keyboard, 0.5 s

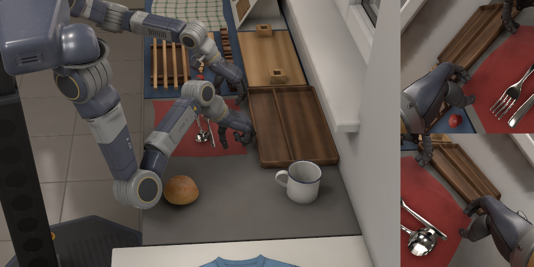R 94 1130 1348, 0 100 0, 95 0 30, 39, tips 15 20 125, 24 73 125, 7 74 125, -10 40 66, -22 39 59. L 86 1130 1561, 1 100 0, -98 1 22, 38, tips 15 -20 124, 24 -74 125, 6 -73 125, -10 -40 66, -22 -39 60. Base. Camera 1155, 0 63 78, 100 0 0

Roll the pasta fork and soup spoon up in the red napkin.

R> f7 s1 L> d1 f7 s1
